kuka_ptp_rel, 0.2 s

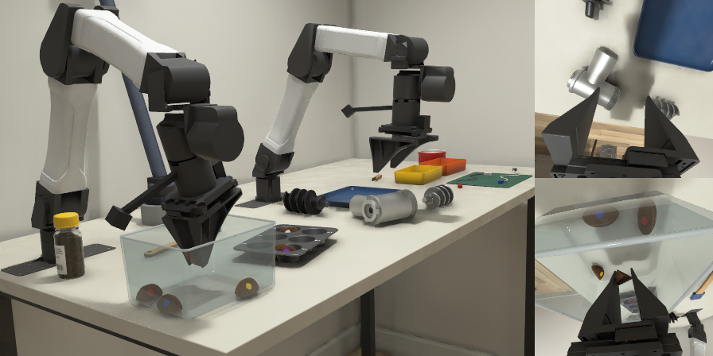R joints -2 20 95 66 72 -95, 416 -302 56, -1 32 -95, -100 -4 -1, 23. L joints 1 28 73 82 89 2, 398 292 109, -6 -1 -100, -1 100 -1, 75. Camera 1039 -888 301, -63 76 -16, 77 63 -5

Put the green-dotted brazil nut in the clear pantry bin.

R: PTP_REL {A1 0.00, A2 2.29, A3 3.76, A4 -4.98, A5 0.07, A6 0.03}
R: GRIP(18.6)
